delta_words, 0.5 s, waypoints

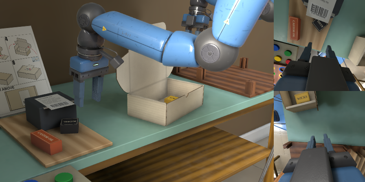R 213 294 1441, -16 97 -21, -79 0 62, 30. L -134 340 957, -10 99 10, 70 0 72, 50. Base. Camera 466, 0 32 95, 100 0 0

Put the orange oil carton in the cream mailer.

R right 0 L left 102 down 20 near 61 cw 2 B500500500
